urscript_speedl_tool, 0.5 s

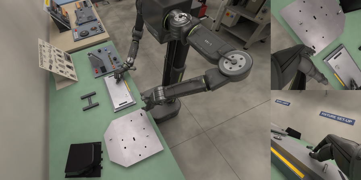R -225 772 631, -33 65 -68, -55 -72 -42, 0, tips 12 31 105, 14 46 106, 5 38 54, -9 35 48, -18 35 44. L -30 680 385, -53 48 69, -4 -83 55, 81, tips 13 11 103, 17 -89 104, 3 -90 105, -11 -90 102, -24 -88 86. Base. Camera 1701, -9 82 57, 99 11 0

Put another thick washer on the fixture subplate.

speedl(in_tool([0.009, -0.016, -0.018, 0.00, 0.00, 0.00]), a=5) # right
rq_move(231) # right
set_thumb([-0.001, -0.012, 0.001]) # right
set_index([-0.003, 0.013, 0.000]) # right
set_middle([0.000, -0.002, 0.014]) # right
set_ring([0.000, 0.000, 0.006]) # right
set_little([0.000, -0.002, 0.005]) # right
speedl(in_tool([0.000, 0.000, 0.000, 0.00, 0.00, 0.00]), a=5) # left
rq_move(0) # left
set_thumb([0.000, 0.000, 0.000]) # left
set_index([0.000, 0.000, 0.000]) # left
set_middle([0.000, 0.000, 0.000]) # left
set_ring([0.000, 0.000, 0.000]) # left
set_little([0.000, 0.000, 0.000]) # left
set_base([0.000, 0.000, 0.000])
